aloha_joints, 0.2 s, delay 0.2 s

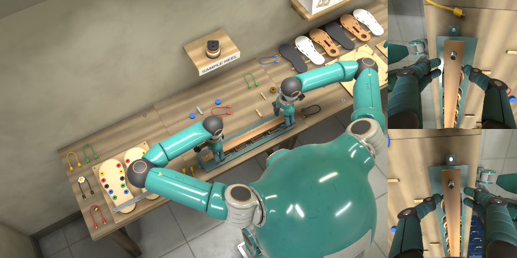R joints 77 62 -56 131 82 -96 -97, 361 -158 70, 0 0 -100, -100 -1 0, 43, tips 0 -30 146, 12 29 147, -12 29 147. L joints 89 67 -71 132 -95 84 85, 360 162 67, 0 0 -100, 100 0 0, 42, tips 0 30 145, 12 -29 146, -12 -29 146. Torso joints 435. Base. Camera -198 455 1475, 44 -17 -88, -46 -88 -6
[1.555, 1.172, -1.248, 2.300, -1.661, 1.475, 1.483, 0.34, 0.000, 0.030, 0.145, 0.012, -0.029, 0.146, -0.012, -0.029, 0.146, 1.342, 1.084, -0.977, 2.295, 1.425, -1.668, -1.686, 0.34, 0.000, -0.030, 0.146, 0.012, 0.029, 0.147, -0.012, 0.029, 0.147, 0.435, 0.000, 0.000, 0.000]

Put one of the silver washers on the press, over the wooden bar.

[1.606, 1.192, -1.236, 2.306, -1.593, 1.488, 1.480, 0.34, 0.000, 0.029, 0.145, 0.012, -0.029, 0.146, -0.012, -0.030, 0.146, 1.337, 1.081, -0.982, 2.291, 1.420, -1.664, -1.689, 0.34, 0.000, -0.030, 0.146, 0.012, 0.030, 0.147, -0.012, 0.029, 0.146, 0.437, 0.000, 0.000, 0.000]
